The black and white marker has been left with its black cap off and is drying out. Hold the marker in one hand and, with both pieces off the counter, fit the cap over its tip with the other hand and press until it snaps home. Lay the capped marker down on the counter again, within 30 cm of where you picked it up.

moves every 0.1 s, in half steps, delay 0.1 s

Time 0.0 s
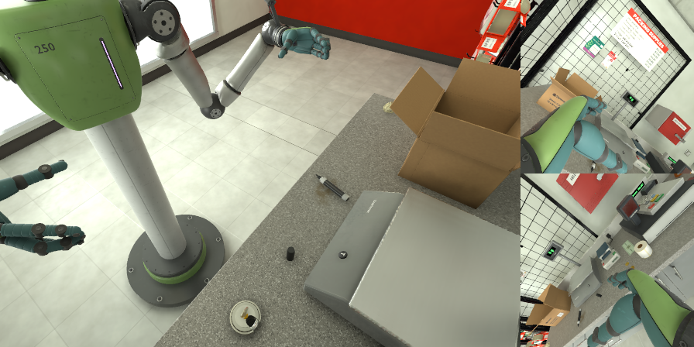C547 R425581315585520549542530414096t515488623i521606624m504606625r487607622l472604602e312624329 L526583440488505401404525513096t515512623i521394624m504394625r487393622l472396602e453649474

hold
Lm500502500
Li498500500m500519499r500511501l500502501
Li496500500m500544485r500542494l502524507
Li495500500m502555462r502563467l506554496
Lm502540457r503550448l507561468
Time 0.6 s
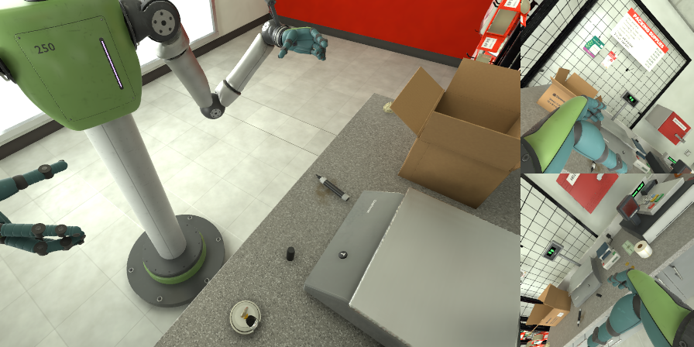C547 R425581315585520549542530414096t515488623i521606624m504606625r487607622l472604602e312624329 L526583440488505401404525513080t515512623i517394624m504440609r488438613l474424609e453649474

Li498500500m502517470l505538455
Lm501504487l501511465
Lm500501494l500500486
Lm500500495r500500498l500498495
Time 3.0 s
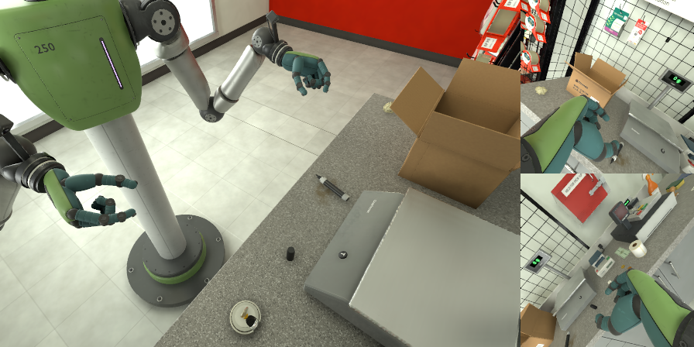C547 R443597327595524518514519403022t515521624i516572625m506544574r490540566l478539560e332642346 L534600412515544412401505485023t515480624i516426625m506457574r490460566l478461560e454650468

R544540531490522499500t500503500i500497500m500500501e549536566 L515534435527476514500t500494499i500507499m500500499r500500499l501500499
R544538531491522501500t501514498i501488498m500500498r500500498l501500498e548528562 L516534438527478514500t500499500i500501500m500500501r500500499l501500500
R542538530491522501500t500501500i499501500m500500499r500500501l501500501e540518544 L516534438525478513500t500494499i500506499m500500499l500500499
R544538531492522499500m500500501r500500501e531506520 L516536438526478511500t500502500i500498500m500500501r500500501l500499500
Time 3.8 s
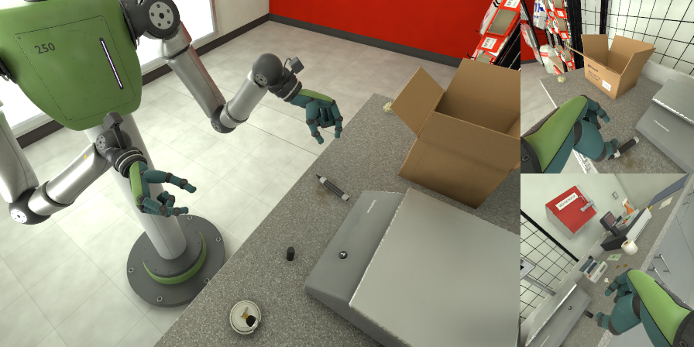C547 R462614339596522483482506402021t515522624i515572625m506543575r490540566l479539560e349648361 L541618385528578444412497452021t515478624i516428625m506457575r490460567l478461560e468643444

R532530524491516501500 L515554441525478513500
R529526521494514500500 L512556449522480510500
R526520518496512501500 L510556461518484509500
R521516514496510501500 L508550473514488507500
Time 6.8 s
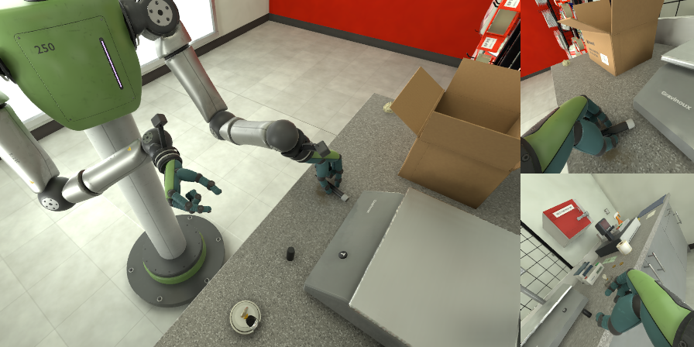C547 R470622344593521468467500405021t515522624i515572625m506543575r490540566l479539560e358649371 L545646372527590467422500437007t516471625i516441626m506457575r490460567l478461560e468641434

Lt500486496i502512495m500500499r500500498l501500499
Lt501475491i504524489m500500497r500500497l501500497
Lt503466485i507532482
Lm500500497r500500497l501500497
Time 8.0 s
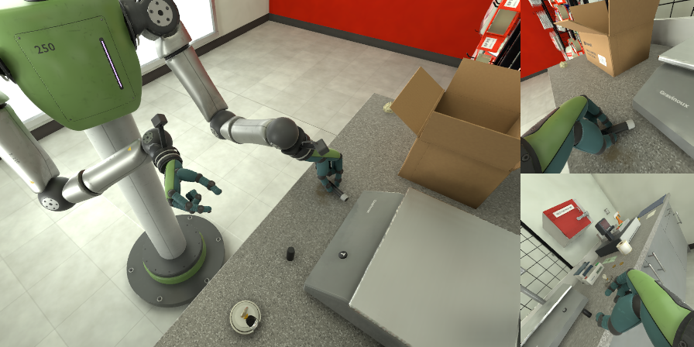C547 R470622344593521468468500405021t515522624i515572625m506543575r490540566l479539560e358649371 L545644372524591465417500444003t516468625i516443626m506456566r491460558l479460553e469641437

L496478499500534500500t502484495i503517494m500499498r500499498
L492484493500538500500m500499498l500499499
L487492489500538500500r500498499
L481498487500536500500e510500531
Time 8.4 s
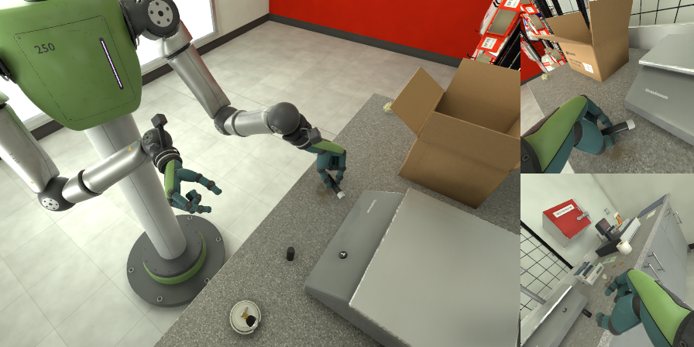C547 R470622344593521468468500405021t515522624i515572625m506543575r490540566l479539560e358649371 L544640371514591460405500468005t516468625i516442626m506455563r490459556l478459551e471641443

L479500486500536500500
L480500484500538500500
L480500484499538502500
L480498484499538502500
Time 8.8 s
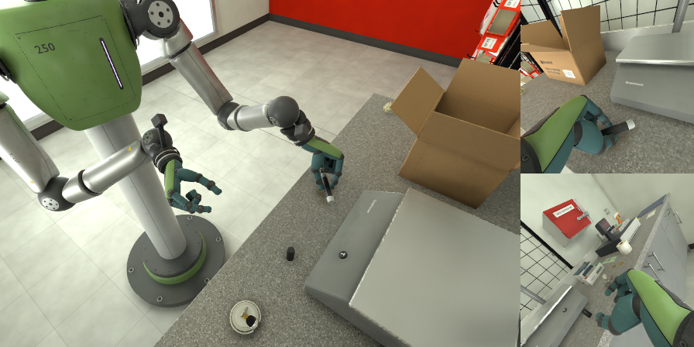C547 R470622344593521468468500405021t515522624i515572625m506543575r490540566l479539560e358649371 L539640368502591458400500496005t516469625i516442626m506455562r490457556l478459551e473641449

L482498485500536500500
L480500484500538500500
L480502484500538500500
L480500484498536499500t502481494i503519492
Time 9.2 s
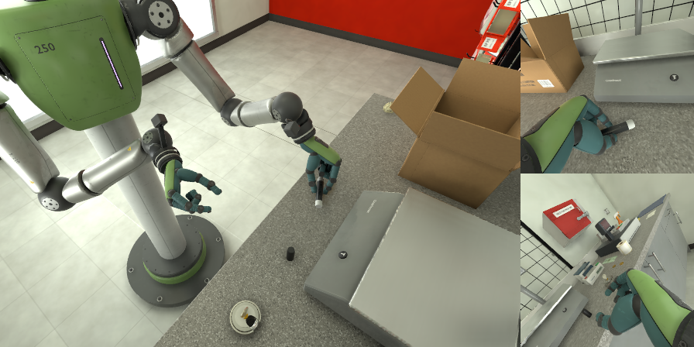C547 R470622344593521468467500405021t515522624i515572625m506543575r490540566l479539560e358649371 L534640364490591460403500524005t516469625i516442626m506455562r490457556l478459551e476640453

L480500484499536502500t502483494i503517493
L481500483499538502500t502483495
L481500483500538500500
L481500483500538500500
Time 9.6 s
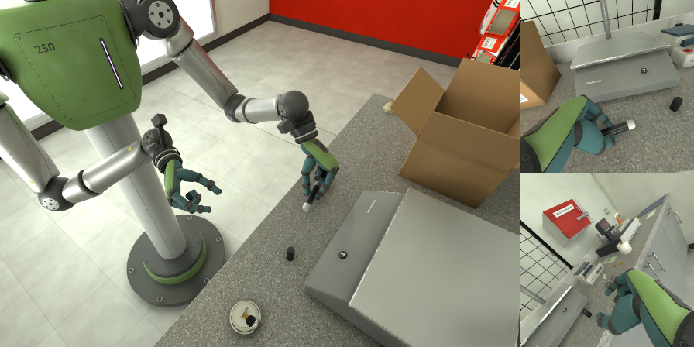C547 R470622344592521468467500405021t515522624i515572625m506543575r490540566l479539560e358649371 L529640361479591464414500550005t516469625i517443626m506455562r490457556l478459551e480637454

L481500483500536500500
L478500484500536500500
L478498484500538500500
L481498483499538502500
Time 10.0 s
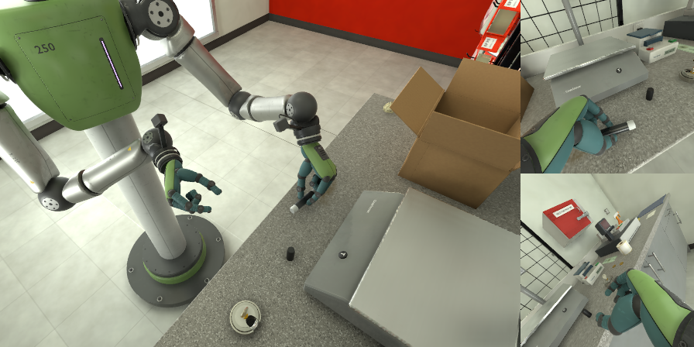C547 R470622344592521468467500405021t515522624i515572625m506543575r490540566l479539560e358649371 L524640357470591471431500572005t516469625i518443626m506455562r490457556l478459551e484634453

L479500482499538502500
L479500482500536500500t503482495
L479500482500536500500
L479500482500538500500
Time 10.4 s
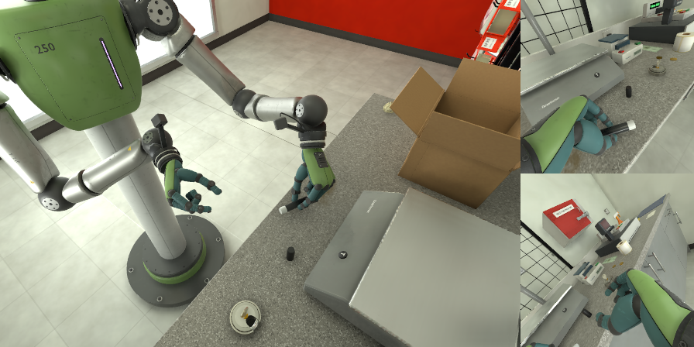C547 R470622344592521468467500405021t515522624i515572625m506543575r490540566l479539560e358649371 L519640354463591481454500589005t516469625i518443626m506455562r490457556l478459551e487631449

L479500482500538500500
L478500484500536500500
L477500481500536500500
L477500481499538502500
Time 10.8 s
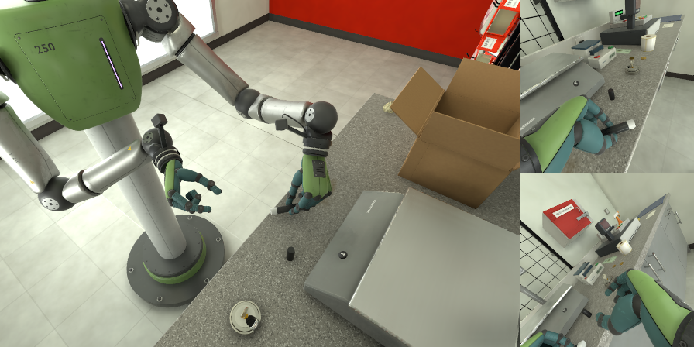C547 R470622344592521468467500405021t515522624i515572625m506543575r490540566l479539560e358649371 L515640350459591492481500598005t517469625i518443626m506455562r490457556l478459551e490627443

L477500481499538502500
L480500484500536500500
L480504484500536500500
L484510486500532500500
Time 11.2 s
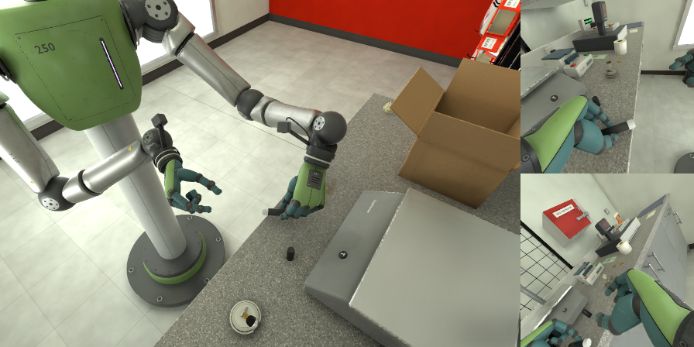C547 R470622344592521468467500405021t515522624i515572625m506543575r490540566l479539560e358649371 L510640347458591504510500600005t517469625i518443626m506455562r490457556l478459551e492622434

L489518490500528500500
L493526495500522500500t503482494
L498526499500516500500
L500518500500512500500
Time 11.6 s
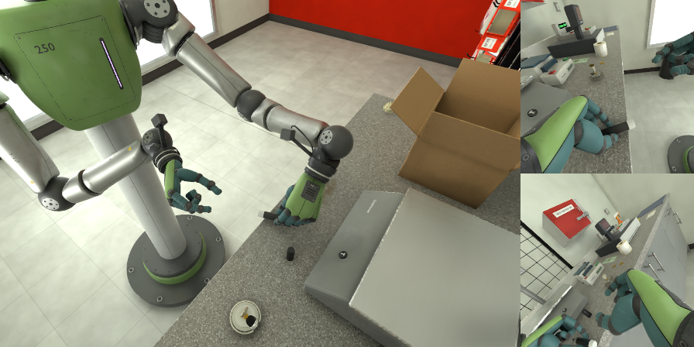C547 R470622344592521468467500405021t515522624i515572625m506543575r490540566l479539560e358649371 L508644345459591512529500596005t517469625i518442626m506455562r490457556l478459551e492620429

L500510500
L500504500
Lt503480493i502520492
Lt503477492i503524490
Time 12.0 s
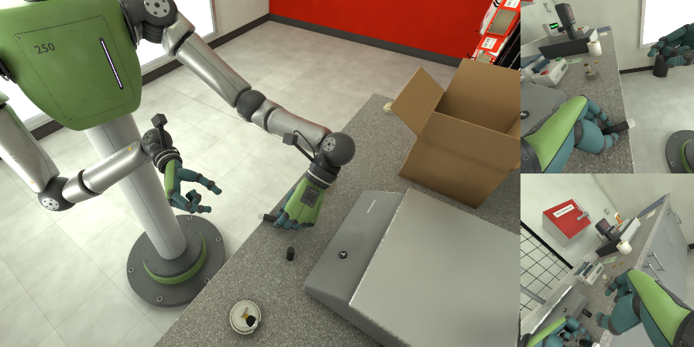C547 R470622344593521468467500405021t515522624i515572625m506543575r490540566l479539560e358649371 L508646345460591514533500595005t518468625i518442626m506455562r490457556l478459551e492619428

Lt502481494i501519492
Lt501494498i501507498
Lt499500500i502499500
Lt499501500i502498500
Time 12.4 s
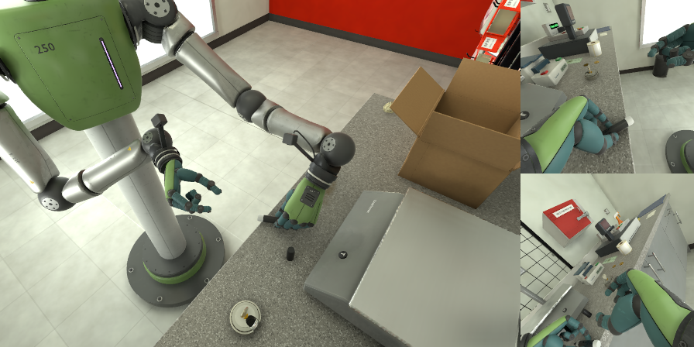C547 R470622344593521468467500405021t515522624i515572625m506543575r490540566l479539560e358649371 L508646345460591513533501595006t519470625i516443626m506455562r490457556l478459551e492619428

Lt499501500i501497500
Lt499502500i500497500
Lt499505500i499493500m500500502r500501501l500501501
Lt497509499i498489499m500501506r500503503l501502503
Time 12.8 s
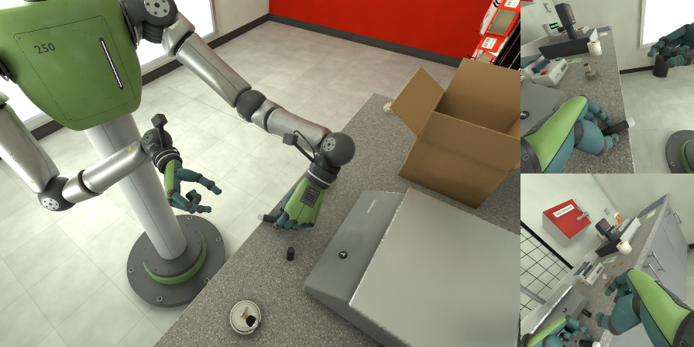C547 R470622344593521468467500405021t515522624i515572625m506543575r490540566l479539560e358649371 L508646345460591513533500595008t519471625i518439626m506455562r490457556l478459551e492619428

Lt496509499i498489499m500502507r500502506l500501505
Lt495508499i497492499m500501507l500501503
Lm500500506r500500503l500500502
Lt498500500i499497500m500499505r500500505l501501504
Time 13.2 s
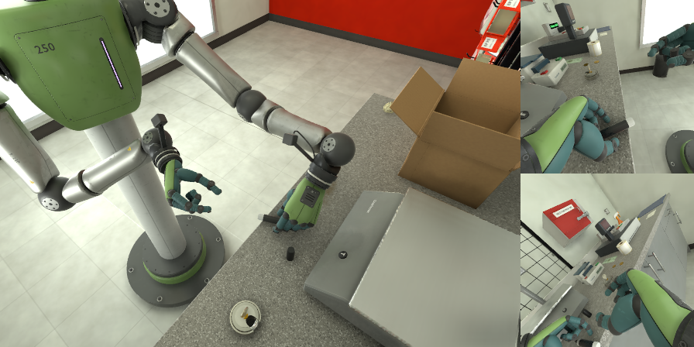C547 R470622344593521468467500405021t515522624i515572625m506543575r490540566l479539560e358649371 L508646345460591513533500595021t516478624i515428625m506457571r490460562l478461555e492619428

Lt500487499i502509499m500500501r500500503l501500503
Lt501476494i503521495m500500497r500499499l500499500
Lt502467489i504530490r500500497l501500497
Lt502477492i503521493m500500497r500500497l501500498
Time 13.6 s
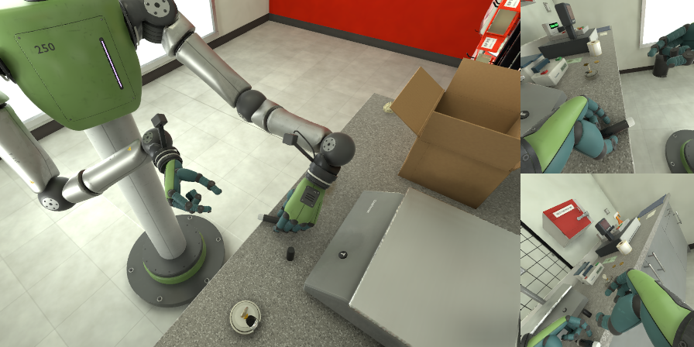C547 R470622344593521468467500405021t515522624i515572625m506543575r490540566l479539560e358649371 L508646346460591514532500595003t516465622i516438623m507457571r490459563l479460557e492619428

Lt501487496i502513496m500500497r500500497l501499498
R504502501 L500490500t500494498i501506498m500500499r500500499l500499500
R512506502 L500470500t500500499i500500499m500500501r500500501l499500501
R520508503e515492488 L502450494499494496500t500501499i500499499m500500502
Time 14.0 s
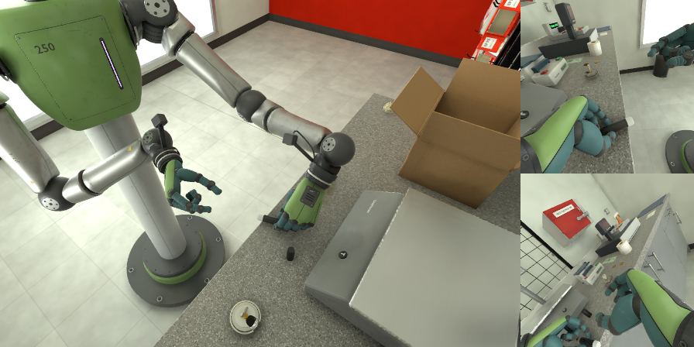C547 R471622345593521468467500405021t515522624i515572625m506543575r490540566l479539560e359649372 L508644346460591514532500595003t516465622i516438623m507457569r491460561l479460555e492618428

R526510505e521486471 L503442486500486489500t500501500i500499500
R532514505500498500500e525482464 L503450480502480484500t500502500i500498500
R536518506e529480468 L504470478501476479500t500502500i500498500
R540520506500498500500e533480472 L504482476499474478500t500504501i499497501m500500501r500500501l501500501
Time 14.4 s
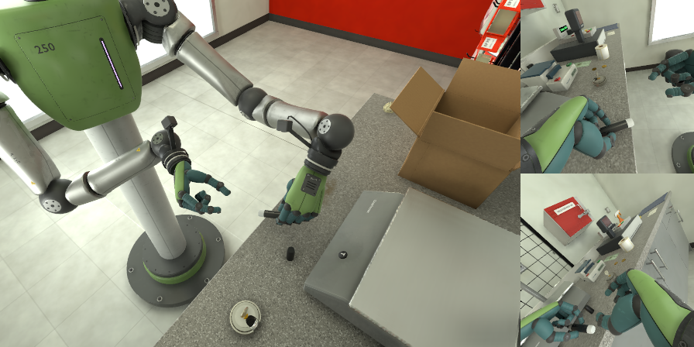C547 R477625346593521469468500405021t515522624i515572625m506543575r490540566l479539560e365646365 L509634342467594510521497598006t515467622i516436623m507457570r490460562l478460556e494617429

R544522507e537476473 L502486475499472478500t500507502i499495502m500500502r500500502
R544524507e538476476 L503486473501472479500t500508502i500494502l500500502
R540524508e535476479 L503486473501474479500t500507501i500495501m500500502r500500502l500500502
R536524506500498500500e533476480 L503484473500472477500t500505501m499500502r500500502
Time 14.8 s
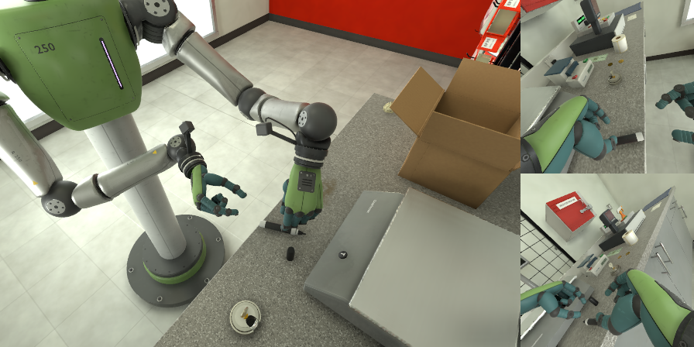C547 R487629347593520469469500405021t515522624i515572625m506543575r490540566l479539560e373641360 L510631337481598505500495600017t515475624i515430625m507457572r491460564l478460558e493617428

R532522505e531476479 L503486473500472477500i500498500
R527522503e528476482 L504492472501474479500t500502500
R524522504e526476482 L504496470501476479500t500501500
R518520504501498503500e522480487 L506502470499478480500
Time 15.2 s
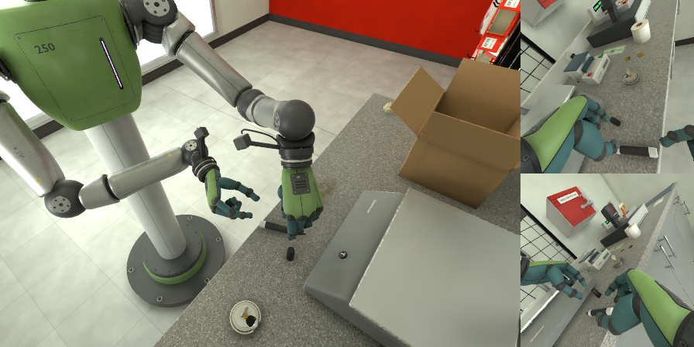C547 R493635348593520470469500405021t515522624i515572625m506543575r490540566l479539560e380635356 L512628330497600504479496598022t515479624i515427625m506457574r491460566l479460559e492617425

R514518503e516486491 L506510472500480483500l500501501
R513516500e513488494 L506516472500484487500
R510512501500500500500e513490494 L504520476499490491500
R506508502e508492494 L503518484500494494500
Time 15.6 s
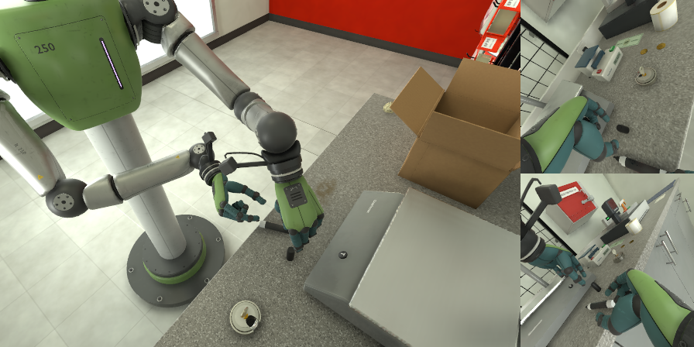C547 R497638349593521470470500405021t515522624i515572625m506543575r490540566l479539560e383632355 L513631324508600504466499594023t515479624i515427625m506457574r491460566l478461560e490617421

L501510492
hold
hold
hold
R500498489500504500500 L496510501
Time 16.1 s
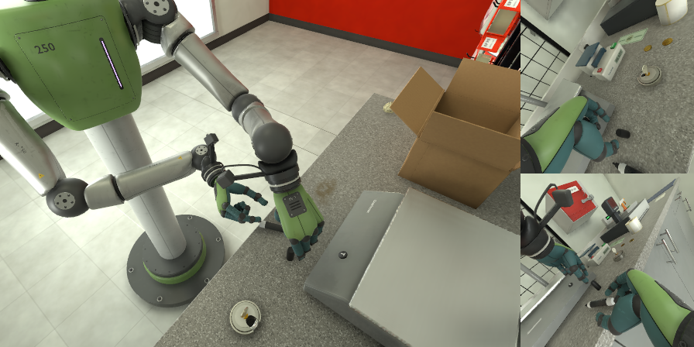C547 R497639349593521470470500405021t515522624i515572625m506543575r490540566l479539560e383632354 L514632323510599504464500593023t515480624i515427625m506457574r491460566l478461560e489617420

R501498479500508500500 L493520502
R506504477500508500500 L495528502
R507514479500506500500 L497532501
R507522486500504500500 L500532500
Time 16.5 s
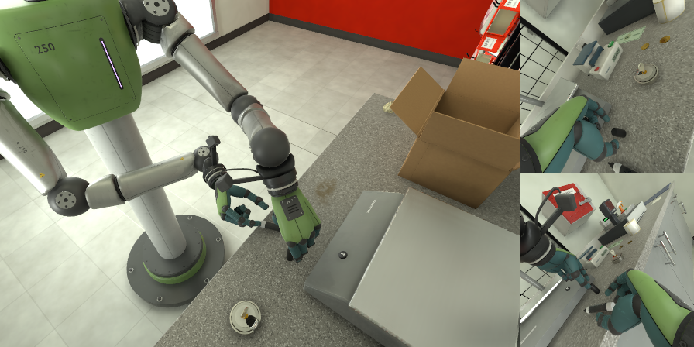C547 R498639345592521466465500406021t515522624i515572625m506543575r490540566l479539560e385631355 L513637323510599504464500593023t515480624i515427625m506457574r491460566l478461560e488620422

R506526494 L500528500
R505522498e501508515 L502522501
R503516499e497510516 L500516500
R502510501e498508512 L500510500
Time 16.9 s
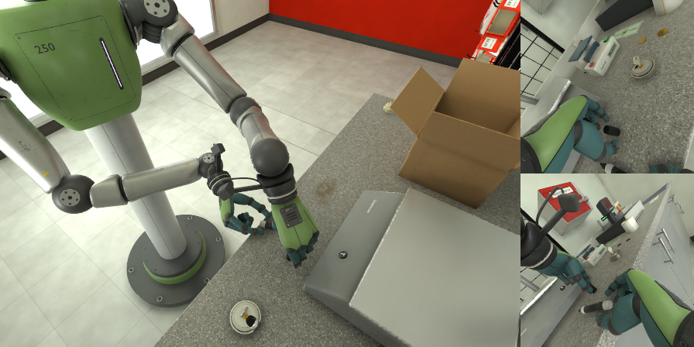C547 R499644343591521465464500407021t515522624i515572625m506543575r490540566l479539560e385633358 L513643323510599504464500593023t515480624i515427625m506457574r491460566l478461560e487622423

hold
hold
hold
Rt500505500i500496500 Lt500495500i500504500
L502500501
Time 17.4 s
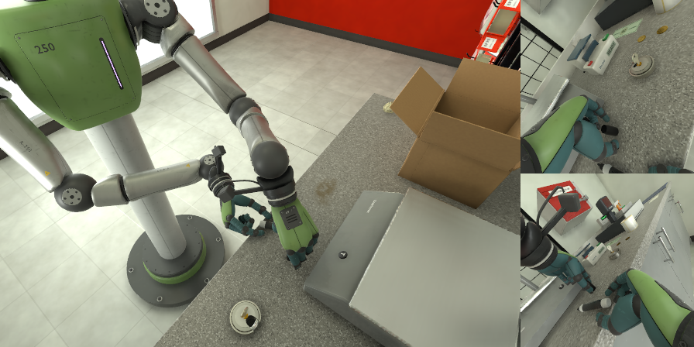C547 R499645343591521465464500407020t515523624i515571625m506543575r490540566l479539560e385633359 L513644323510599504464500593021t515478624i516428625m506457574r491460566l478461560e487622423

Rt500505500i500496500 Lt500495500
Rt500504500i500496500 Lt500496500i499503500
Rt500504500i500496500 Lt500496500i499503500
Ri500495500 Lt500496500i500504500
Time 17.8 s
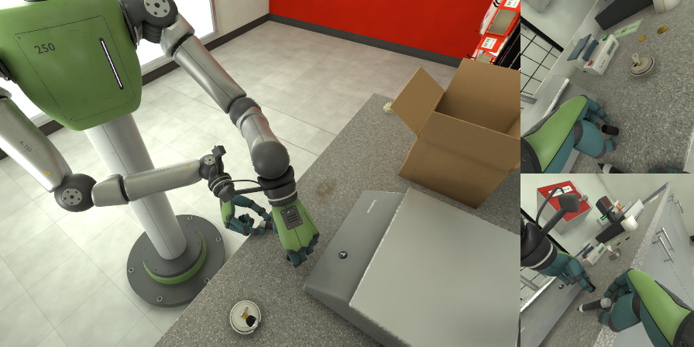C547 R499645343591521465464500407011t515529624i515566625m506543575r490540566l479539560e385633359 L513644323510599504464500593013t515472624i515432625m506457574r491460566l478461560e487622423

Rt500503500i500495500 Lt500496500i500504500
Rt500503500i500495500 Lt500496500i500504500
Rt500504500i500495500 Lt500496500i500504500
Rt500504500i501495500 Lt500496500i500505500
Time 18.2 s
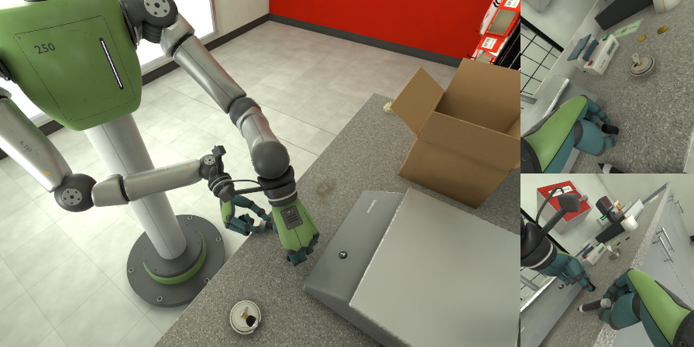C547 R499645343591521465464500407006t515532624i515561626m506543575r490540566l479539560e385633359 L513643323510599504464500593006t515468624i515436625m506457574r491460566l478461560e487622423

Rt500506498i501493498m500500499l500500499 Lt499496500i500505500
Rt501518494i503482493m500500497r500500497l500500497 Lt500495498i501506498l501500499
Rt503528487i505472486 Lt502482493i503517493m500500498r499500498l501499498
Rt504531486i506471485m500500497r500500497l500500497 Lt504471487i505527487m501500497r500500497l501500497
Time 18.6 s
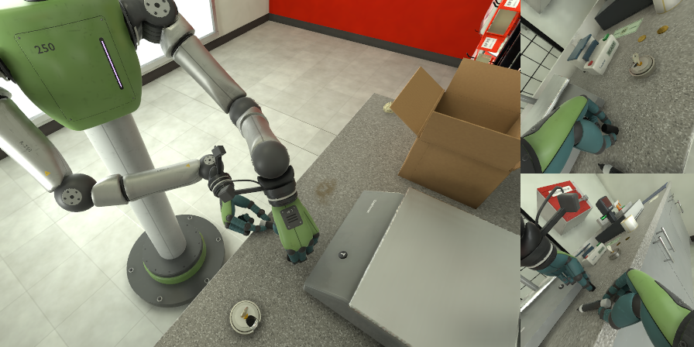C547 R499645343591521465464500407003t515533624i516559625m506544572r490540564l479540557e385633359 L513643323510599504464500593004t515466624i516438625m506457573r490460565l479461559e487622423

Rt504531486i506470485m500500497r500500497l501500498 Lt504469486i505528487l501500497
Rm500500497r500500497l501501498 Li505528487m500500497r500500497l501500497
Rm500500497r500500497l500501498 L500498500499498502500m500500497r500500497
Rm500500497r500500497l500500498 L502482501497498508500m500500497l500500498
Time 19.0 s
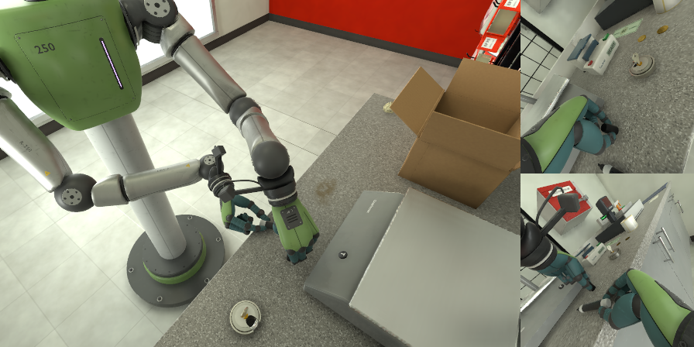C547 R499645343591521465464500407003t515534624i516559625m506544569r490540561l479540555e385633359 L513643323509600504463500593002t515465624i516439625m506457569r490460561l480461555e487622423

Rm500500497l500500498 L504462501497496514500m500500497r500500497l500500498
Rm500500497r500501497l500501498 L509450503496494522500
L511448506496494530500m500500497r500499497l500499498
Rm500500497l500501498 L517456510495494532500
